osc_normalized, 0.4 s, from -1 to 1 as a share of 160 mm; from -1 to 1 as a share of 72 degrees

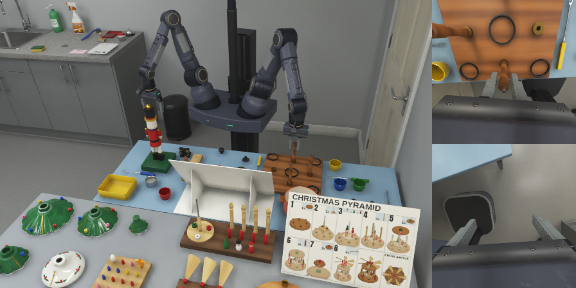R 271 -379 891, 0 0 -100, 0 -100 0, 110. L 297 464 866, 0 0 -100, 6 -100 0, 26. Base. Camera 1705 822 1902, -71 -40 -58, -45 89 -6

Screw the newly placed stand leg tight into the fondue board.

[0.000, 0.000, 0.000, 0.000, 0.000, 0.000, -1.00, 0.004, 0.000, 0.001, -0.002, 0.003, 0.272, 1.00, 0.000, 0.000, 0.000]
